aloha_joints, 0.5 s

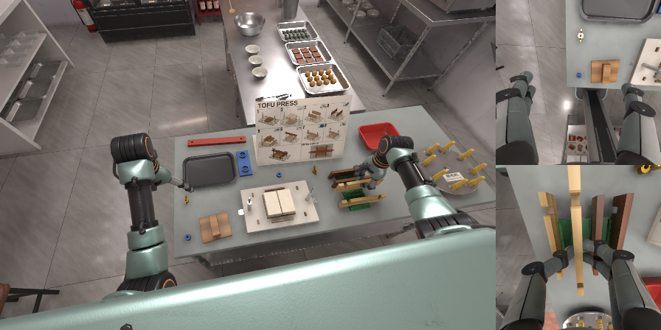R joints 11 36 62 36 -78 -16, 437 -530 917, 0 0 -100, 100 0 0, 6, tips 0 -12 145, 12 11 146, -12 11 146. L joints 9 -10 107 -10 -115 87, 448 193 1056, 0 0 -100, 0 -100 0, 126, tips 0 75 145, 12 -74 147, -12 -74 147. Torso joints 942. Base. Camera 121 -14 1689, 52 -9 -85, -17 -99 0
[0.155, -0.166, 1.861, -0.181, -2.011, 1.519, 1.00, 0.000, 0.075, 0.145, 0.012, -0.074, 0.147, -0.012, -0.074, 0.147, 0.186, 0.627, 1.089, 0.625, -1.361, -0.281, 0.05, 0.000, -0.012, 0.145, 0.012, 0.011, 0.146, -0.012, 0.011, 0.146, 0.942, 0.000, 0.000, 0.000]

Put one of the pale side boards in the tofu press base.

[0.154, -0.167, 1.861, -0.182, -2.011, 1.518, 1.00, 0.000, 0.075, 0.145, 0.012, -0.074, 0.147, -0.012, -0.074, 0.147, 0.257, 0.449, 1.287, 0.433, -1.570, -0.122, 0.00, 0.000, 0.006, 0.135, 0.012, -0.004, 0.139, -0.012, -0.004, 0.140, 0.942, 0.000, 0.000, 0.000]
